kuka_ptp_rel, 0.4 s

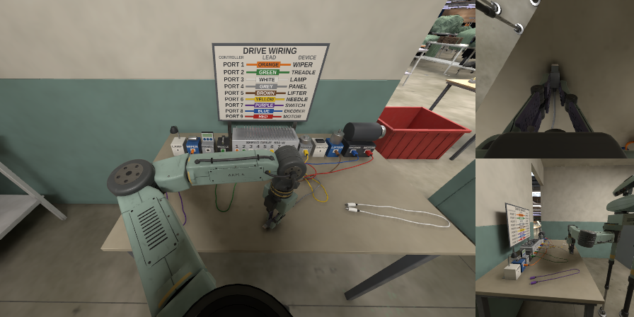R joints -46 93 83 133 -98 -95 144, 545 -118 22, -2 3 -100, 79 62 0, 15. Torso joints 602. Base. Head 0 40. Camera 241 0 541, 77 0 -64, 0 -100 0

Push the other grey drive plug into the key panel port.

PTP_REL {A1 -1.30, A2 0.94, A3 -4.43, A4 -0.44, A5 -3.09, A6 -1.45, A7 1.21}
GRIP(0.0)
